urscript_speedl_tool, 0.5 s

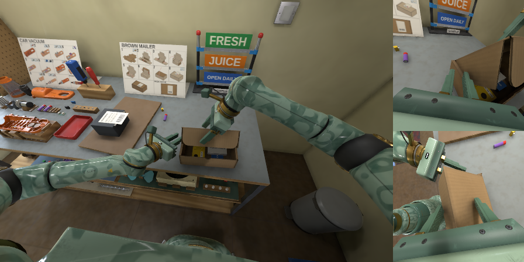R 31 398 326, -50 87 0, 11 7 99, 73. L -78 468 357, 55 37 75, 80 0 -60, 20. Base. Head 8 50. Camera 1336, 0 77 64, 100 0 0

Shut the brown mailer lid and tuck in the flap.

speedl(in_tool([-0.004, 0.005, 0.001, 0.02, 0.00, -0.01]), a=5) # right
rq_move(87) # right
speedl(in_tool([0.000, 0.000, 0.000, 0.00, 0.00, 0.00]), a=5) # left
rq_move(208) # left
set_base([0.000, 0.000, 0.000])
set_head([0.00, 0.00])
